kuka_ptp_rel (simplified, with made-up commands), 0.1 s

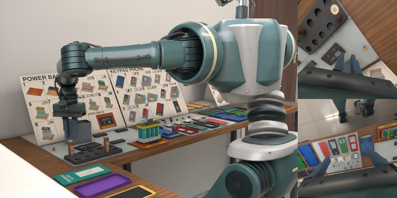R joints 89 43 -75 125 -82 102 -98, 347 -140 217, 0 0 -100, 0 100 0, 110. L joints 88 59 -105 84 92 -74 -29, 496 379 55, -1 -1 -100, 81 59 -1, 20. Torso joints 346. Base. Camera -625 949 402, 75 -64 -17, -65 -76 -2

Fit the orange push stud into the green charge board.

L: PTP_REL {A1 -1.18, A2 -1.13, A3 0.47, A4 -4.98, A5 0.72, A6 0.42, A7 -1.29}
